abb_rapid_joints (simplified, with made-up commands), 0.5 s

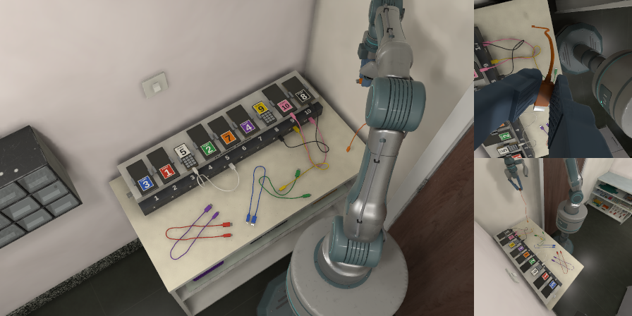R joints 43 20 88 -2 81 -102, 396 -351 1311, -15 9 -98, -85 50 18, 14. Torso joints 346. Base. Camera -120 429 2403, 42 -24 -88, -55 -84 -3
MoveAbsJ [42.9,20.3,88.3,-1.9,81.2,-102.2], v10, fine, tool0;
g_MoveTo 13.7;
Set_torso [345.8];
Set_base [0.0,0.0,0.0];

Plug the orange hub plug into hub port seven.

g_MoveTo 7.6;
Set_base [0.1,0.0,0.0];
